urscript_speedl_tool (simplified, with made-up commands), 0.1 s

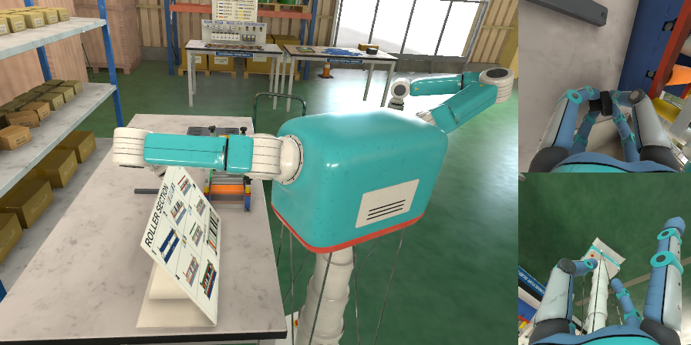R 550 518 1235, -1 100 0, 34 1 -94, 32, tips 0 -23 123, 92 0 112, 0 23 123, -94 0 111. L -211 700 1000, 49 86 14, 39 -36 85, 17, tips 0 14 122, 16 0 123, 0 -16 122, -15 0 122. Base. Camera 1586, 3 49 87, 100 -6 0

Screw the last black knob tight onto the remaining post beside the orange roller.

right: speedl(in_tool([0.000, 0.000, 0.000, 0.00, 0.00, 0.00]), a=5)
right: rq_move(190)
right: set_thumb([0.000, 0.000, 0.000])
right: set_index([0.000, 0.000, 0.000])
right: set_middle([0.000, 0.000, 0.000])
right: set_ring([0.000, 0.000, 0.000])
left: speedl(in_tool([0.110, -0.049, -0.078, -0.14, 0.17, -0.40]), a=5)
left: rq_move(251)
left: set_thumb([0.000, 0.000, 0.000])
left: set_index([0.000, 0.000, 0.000])
left: set_middle([0.010, 0.001, -0.007])
left: set_ring([0.000, 0.000, 0.000])
set_base([0.000, 0.000, 0.00])
